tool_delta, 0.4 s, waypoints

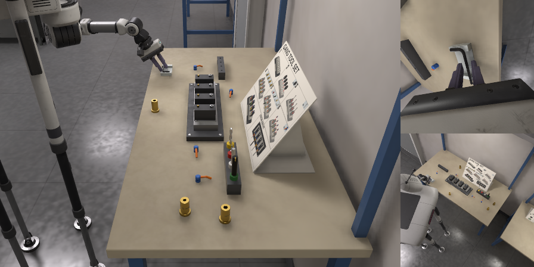R -178 726 1576, 51 86 0, -86 51 0, 19. Base. Camera 1610, 0 57 82, 100 0 0

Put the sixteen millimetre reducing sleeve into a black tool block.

R503494478499500499535 B500499500
